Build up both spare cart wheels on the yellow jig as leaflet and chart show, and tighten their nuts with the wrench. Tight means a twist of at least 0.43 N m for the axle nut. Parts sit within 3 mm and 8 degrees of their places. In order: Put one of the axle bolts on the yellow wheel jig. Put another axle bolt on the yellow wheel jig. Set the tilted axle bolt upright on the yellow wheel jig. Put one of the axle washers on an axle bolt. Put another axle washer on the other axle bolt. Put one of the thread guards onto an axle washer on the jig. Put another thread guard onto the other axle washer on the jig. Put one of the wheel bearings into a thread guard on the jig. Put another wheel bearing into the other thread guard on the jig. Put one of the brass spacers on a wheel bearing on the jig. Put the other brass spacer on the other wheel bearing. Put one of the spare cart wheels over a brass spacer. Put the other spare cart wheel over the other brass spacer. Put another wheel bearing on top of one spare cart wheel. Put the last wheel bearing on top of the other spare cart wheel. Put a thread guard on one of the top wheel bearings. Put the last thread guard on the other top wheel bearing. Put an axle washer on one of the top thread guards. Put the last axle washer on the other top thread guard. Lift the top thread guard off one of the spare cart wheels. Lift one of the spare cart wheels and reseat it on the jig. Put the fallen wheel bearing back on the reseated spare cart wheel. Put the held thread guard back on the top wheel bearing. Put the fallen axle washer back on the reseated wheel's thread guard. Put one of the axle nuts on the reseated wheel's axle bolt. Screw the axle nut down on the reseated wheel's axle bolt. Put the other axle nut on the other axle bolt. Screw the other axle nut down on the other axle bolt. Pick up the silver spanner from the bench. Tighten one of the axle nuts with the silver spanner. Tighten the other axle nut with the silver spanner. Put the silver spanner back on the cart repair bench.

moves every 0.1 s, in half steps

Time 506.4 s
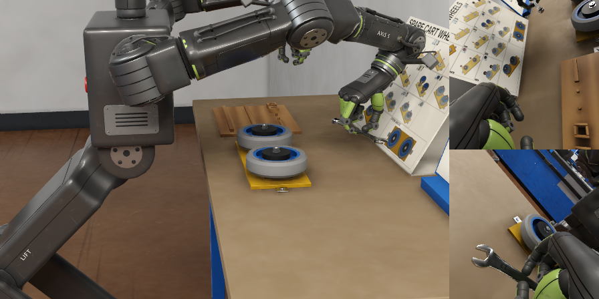C518 R565612611492600497411491455002t517534606i518557608m507545564r490543557l478541552e532550586 L541601729499600499443500582012t517472606i517434608m506456574r491460566l479461559e456564762

R500476497e491482518
Re497498510
hold
hold
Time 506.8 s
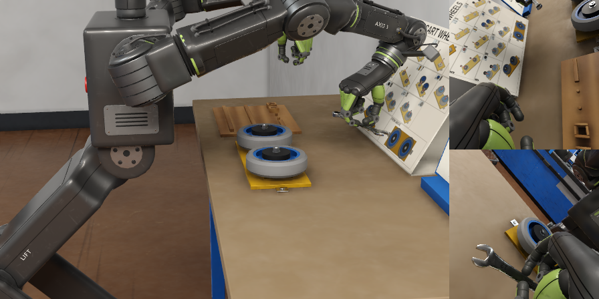C518 R565610611492600497411491455002t517534606i518557608m507545564r490543557l478541552e531547588 L541601729499600499443500582012t517472606i517434608m506456574r491460566l479461559e456564762

B499500500
B493496500
B481488500
B467480500
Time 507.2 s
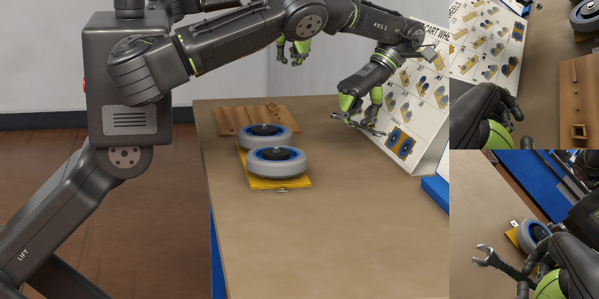C518 R563610610491600496411490455002t517534606i518557608m507545564r490543557l478541552e528547585 L539602727499600499443500582012t517472606i517434608m506456574r491460566l479461559e453564759

B458474500
B454471499
B454472499
B461476500
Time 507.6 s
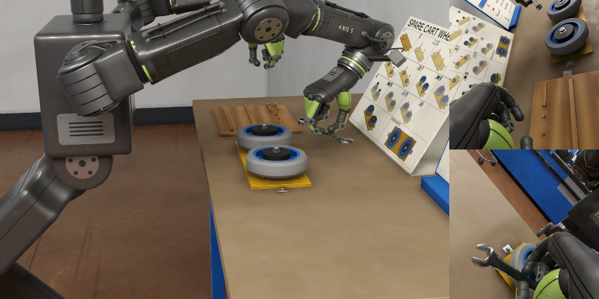C518 R543609594492600497411492456002t517534606i518557608m507545564r490543557l478541552e509546571 L518600712500600500443500582012t517472606i517434608m506456574r491460566l479461559e435564746

B472482500
B485490500
hold
hold
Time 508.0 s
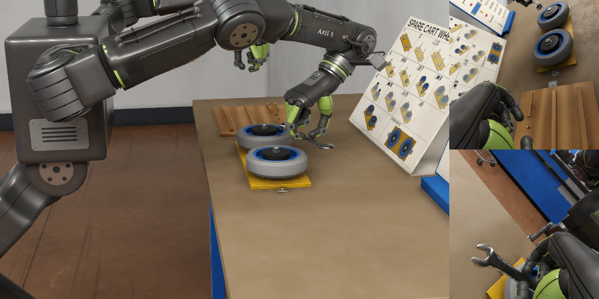C518 R535609589492600497411492456002t517534606i518557608m507545564r490543557l478541552e502547566 L511601706500600500443500582012t517472606i517434608m506456574r491460566l479461559e427564740

hold
hold
hold
hold
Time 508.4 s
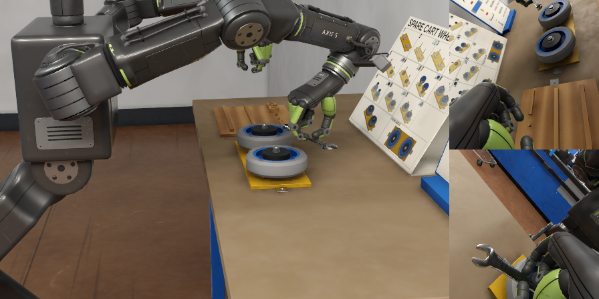C518 R536610590492600496411491456002t517534606i518557608m507545564r490543557l478541552e502547566 L512601707499600499443500582012t517472606i517434608m506456574r491460566l479461559e428564740

hold
hold
hold
hold
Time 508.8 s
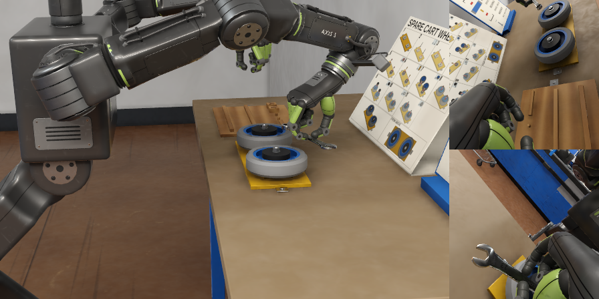C518 R536610589492600497411491456002t517534606i518557608m507545564r490543557l478541552e502547566 L512601707499600499443500582012t517472606i517434608m506456574r491460566l479461559e428564740

Lt504498501i500497502m500500501
Lt525486503i498485509m499498517r500501505l500500501
Lt542468495i502450506m498473545r498491534l499500516
Lt542452482i506438495m498421544r494450554l492480540
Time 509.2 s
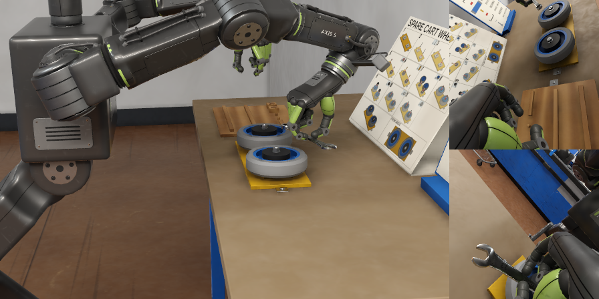C518 R536610589492600497411491456002t517534606i518557608m507545564r490543557l478541552e502547566 L512601707499600499443500582011t543458609i516412618m505453597r490462577l479462564e428564740

Lt521446470i509446481m499402513r493406531l481437536
Lt496453469i508472483m500421480r494407494l481424511
Lt487472481i505488489l486444488
Lt493490491i501500500m500490491r500485489l496478487
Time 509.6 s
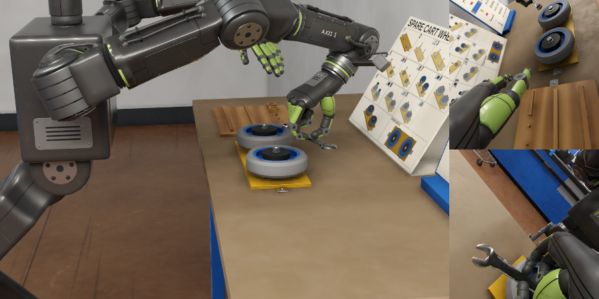C518 R536610589492600497411491456002t517534606i518557608m507545564r490543557l478541552e502547566 L512601707499600499443500582031t561399574i526357598m504349605r482360602l459387594e428564740

Lt497507506i494522518m500520513r500505504l499496496
Lt495522514i490552528m499569521r502543521l503520511
Lt484535514i493577520m501598488r505586503l513560508
Lt472543503i498566505m502577458r507586464l517572481
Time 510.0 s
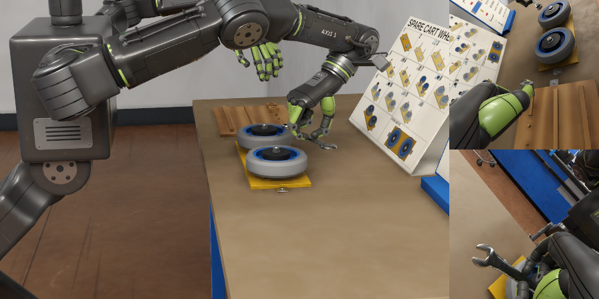C518 R536610589492600497411491456002t517534606i518557608m507545564r490543557l478541552e502547566 L512601707499600499443500582000t551417587i517411628m504420622r485408620l464410603e428564740

Lt472537496i500540497m502536453r505552447l513552458
Lt480524493i500512497l509517466
Lt490511497i500502499l503502484
Lt495503497r500500496l501500495
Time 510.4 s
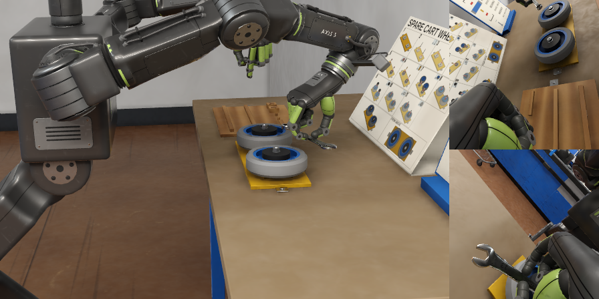C518 R536610589492600497411491456002t517534606i518557608m507545564r490543557l478541552e502547566 L512601707499600499443500582000t524456584i517451625m506456575r490460568l478461562e428564740

R497498498500506500500 L499498482498502499500t499500498
R498498496501516498500 L503498452492504497500t499500498i500498501
R499498494500524497500e508510483 L505498424489508494500i500498501
R499498494500528497500 L507500405488510493500t499499498
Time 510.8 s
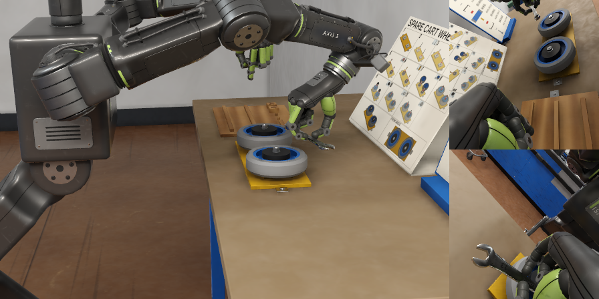C518 R536610589492600497407492465002t517534606i518557608m507545564r490543557l478541552e503548564 L513602698501600495446505584000t522457582i518452624m506456575r490459566l478461560e429564740

R498498496501528498500e510516473 L508500396486512492500t499499498
R500498497501530498500 L510500394483512492500
R500498497500532497500e508516469 L508500393483512492500
R498496496500530497500 L507500395485510494500e542482487
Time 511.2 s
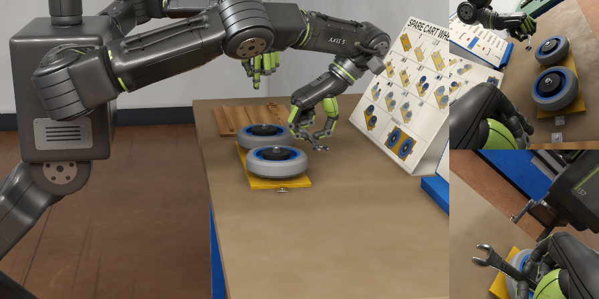C518 R537610589493600499401493490002t518534606i518557608m507545564r490543557l478541552e504551555 L515602672506598482455519587000t521456580i517452625m506456575r490459566l478461560e439560737

R498498496500530497500e504512468 L508500393483510492500e548482486
R498496496500530497500 L508500393484512491500e552488481
R498498496501530498500e503512467 L510502394484512491500e557494481
R500496497501530498500e502516464 L508502396483510492500e562496474
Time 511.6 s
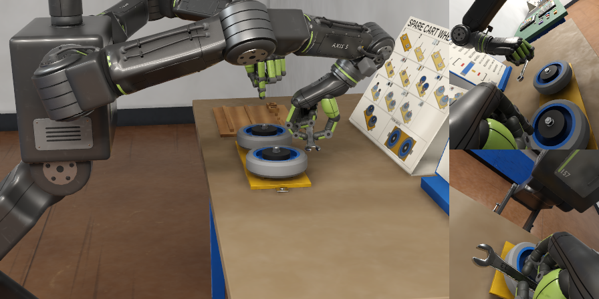C518 R537609589495600500401495510002t518534606i518557608m507545564r490543557l478541552e505552549 L517603651509595472463530588000t521456580i517452625m506456575r490459566l478461560e448558734

R501498496500530497500 L510502394483510492500e567502468
R498498496500530497500e499512464 L510502394483512492500e571506466
R498496496500530497500 L510502394483512492500
R498498496501530498500e499516462 L508502396486510492500
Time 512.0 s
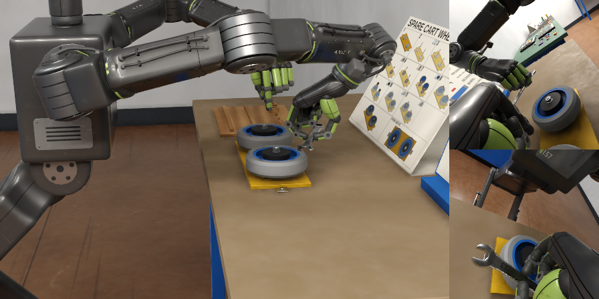C518 R537609588496600501406496533002t518534606i518557608m507545564r490543557l478541552e504554541 L520603628510591459472542586000t521456580i517452625m506456575r490459566l478461560e463559726

R500498497501530498500 L507506408488508493500e560532460
R498498496500530497500 L506510432489506494500
R498496499500530497500e495508466 L503512460492504497500
R498496499500530497500 L499504484
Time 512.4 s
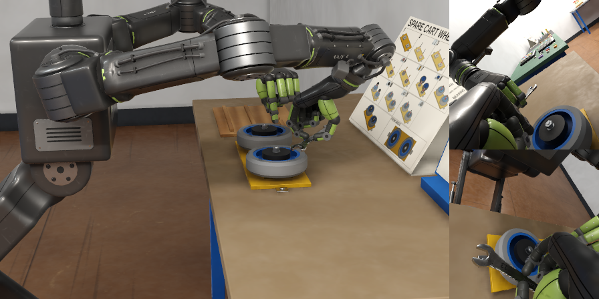C518 R538609588498600501416497554002t518534606i518557608m507545564r490543557l478541552e503556533 L522606612511587452478549584000t521456580i517452625m506456575r490459566l478461560e473564719

R498498496500530497500e494510465 L498500496498500499500
R498496499501530498500
R498498499501530498500e491510468
R500498497500530497500
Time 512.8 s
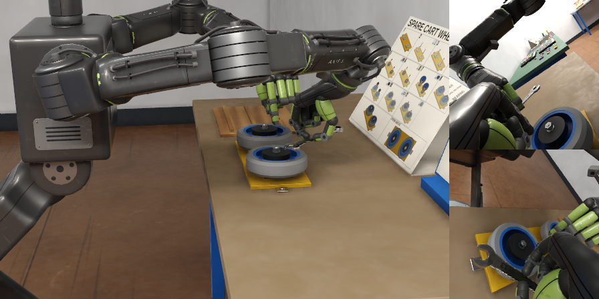C518 R538609588499600502430498571002t518534606i518557608m507545564r490543557l478541552e501557525 L522606611512587451478550584000t521456580i517452625m506456575r490459566l478461560e473565719

R500498497500530497500
R500496497501530498500
R498496499501522498500
R498496499500510500500
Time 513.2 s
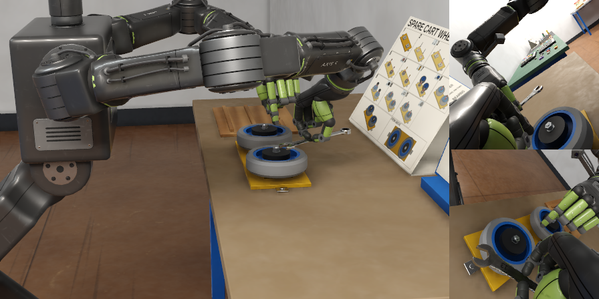C518 R538609587501600502446499584002t518534606i518557608m507545564r490543557l478541552e498557519 L522606611512587451478550584000t521456580i517452625m506456575r490459566l478461560e473565719

hold
hold
R497498500
hold
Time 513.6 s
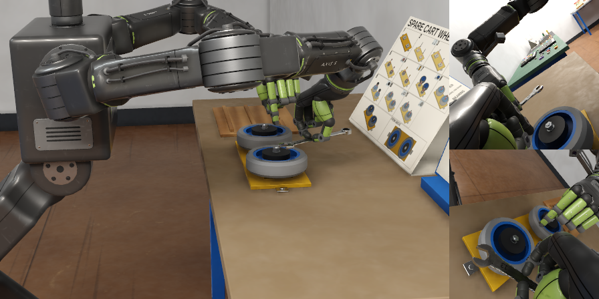C518 R538609587500600502447499585002t518534606i518557608m507545564r490543557l478541552e498557519 L522606611512587451478550584000t521456580i517452625m506456575r490459566l478461560e473565719

hold
R497498500
hold
hold
R497498500500512500500
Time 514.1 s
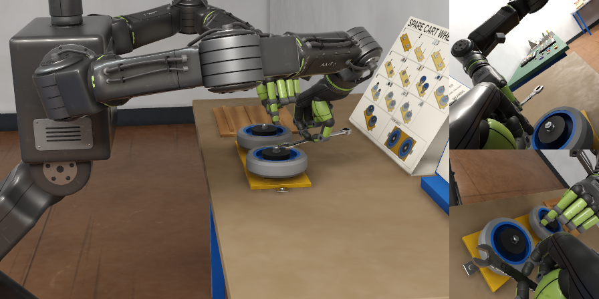C518 R538609587500600502448499585002t518534606i518557608m507545564r490543557l478541552e498557519 L522606611512587451478550584000t521456580i517452625m506456575r490459566l478461560e473565719

R498496499501526498500
R500496497501532498500
R498498496503530500500
R498498499503530500500e484490478
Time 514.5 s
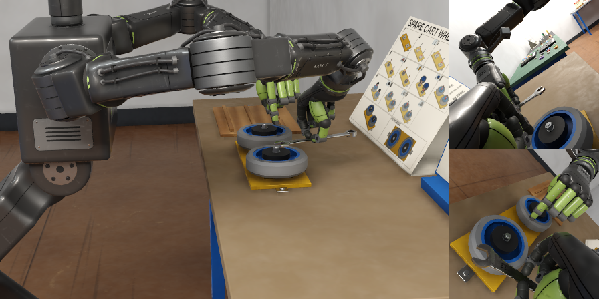C518 R538609587501600503469497595002t518534606i518557608m507545564r490543557l478541552e495556513 L522606611512587451478550584000t521456580i517452625m506456575r490459566l478461560e473565719

R500498497503530500500
R500496497502530501500
R498498499502530501500
R498496499503530500500
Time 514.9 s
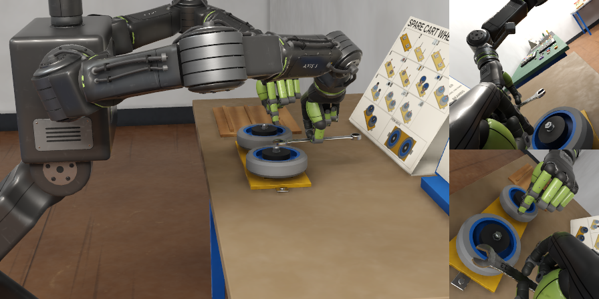C518 R538609586501600504492496600002t518534606i518557608m507545564r490543557l478541552e491554508 L522606611512587451478550584000t521456580i517452625m506456575r490459566l478461560e473565719

R498498499503530500500
R500498497503530500500e484482485
R500496497503530500500 L497498500
R500496497502530501500
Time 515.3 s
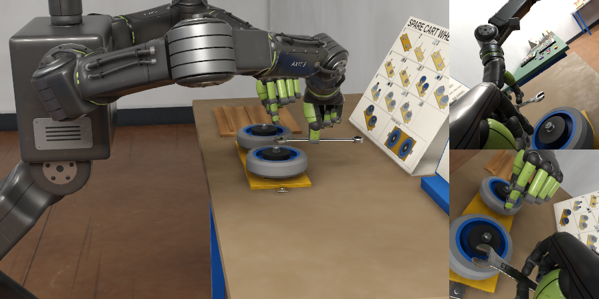C518 R539609586502600506515494599002t518534606i518557608m507545564r490543557l478541552e488551505 L522606611512587451478550584000t521456580i517452625m506456575r490459566l478461560e473565719

R498498499502530501500
R498498499501530498500
R498496499501530498500
R498496499502530501500e489488494
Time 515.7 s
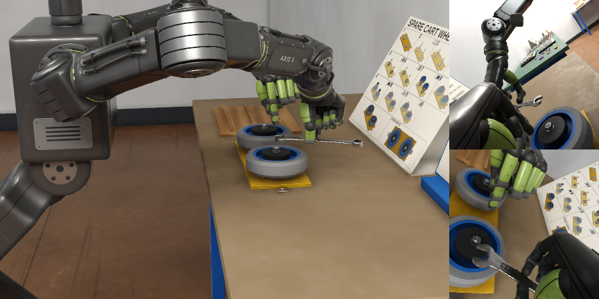C518 R539609586503600507537493593002t518534606i518557608m507545564r490543557l478541552e484547503 L522606611512587451478550584000t521456580i517452625m506456575r490459566l478461560e473565719

R498498499502530501500e490494493
R498498499503530500500e491492496
R500496497503530500500e491488498
R498496499502530501500e494488501
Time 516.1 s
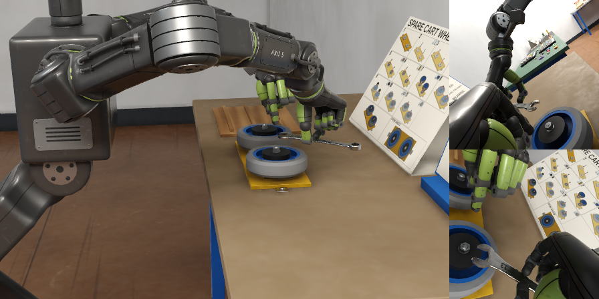C518 R539609585504600508557491582002t518534606i518557608m507545564r490543557l478541552e482545502 L522606611512587452478550584000t521456580i517452625m506456575r490459566l478461560e473565719

R498500499502530501500e496490502
R500510500500530500500e500496503
R500522500500528500500e508508503
R498532499e511524498
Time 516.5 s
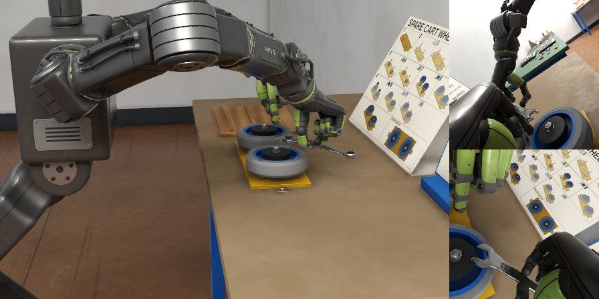C518 R540613585505600507572491568002t518534606i518557608m507545564r490543557l478541552e482544502 L522606611512587451478550584000t521456580i517452625m506456575r490459566l478461560e473565719

R497538500500506500500e512536491
R497524500e510526497
Re503508500
hold
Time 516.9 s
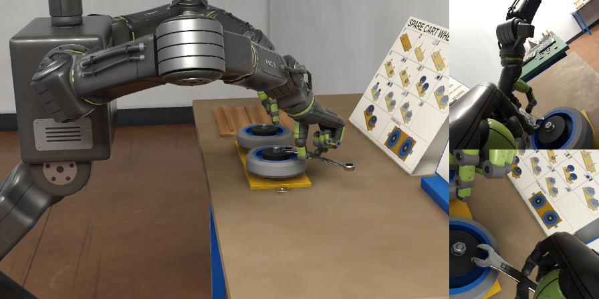C518 R540618585505600507573491567002t518534606i518557608m507545564r490543557l478541552e484549501 L522606611512587452478550584000t521456580i517452625m506456575r490459566l478461560e473565719

hold
hold
R500498500
Re502512497
Re502534487
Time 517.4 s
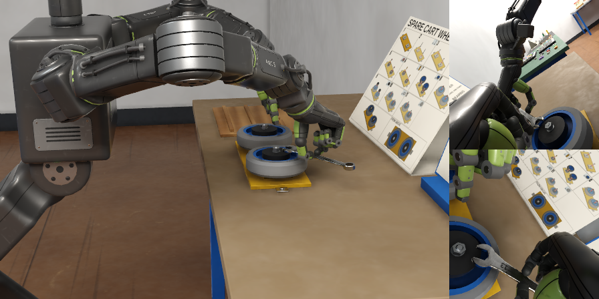C518 R540617585505600507573491568002t518534606i518557608m507545564r490543557l478541552e484550501 L522606611512587451478550584000t521456580i517452625m506456575r490459566l478461560e473565719

Re502550481
Re504558485
Re501552486
Re502548491
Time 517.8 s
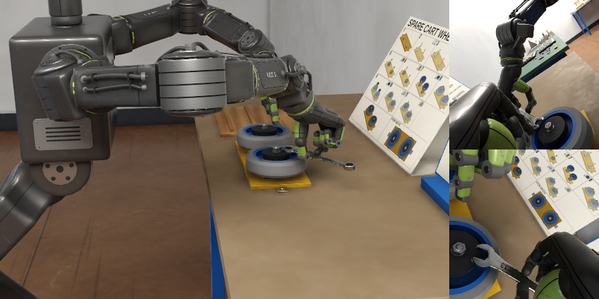C518 R540617585505600507573491568002t518534606i518557608m507545564r490543557l478541552e484561497 L522606611512587452478550584000t521456580i517452625m506456575r490459566l478461560e473565719

Re502550494
Re502552497
Re502552497
R498498499501502498500e500552500 Le501496498
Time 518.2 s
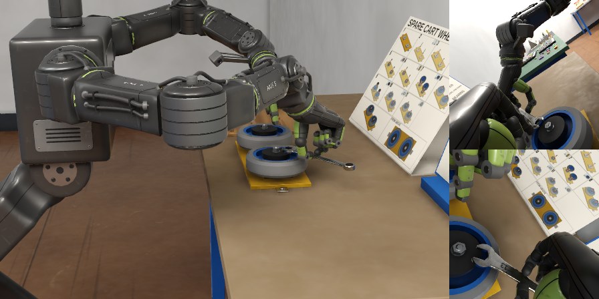C518 R540617585505600507573491568002t518534606i518557608m507545564r490543557l478541552e485573496 L522606611512587452478550584000t521456580i517452625m506456575r490459566l478461560e473565719

Re500548503
R497500500500500500500e501552506
R498496503e501554508
Re502552511
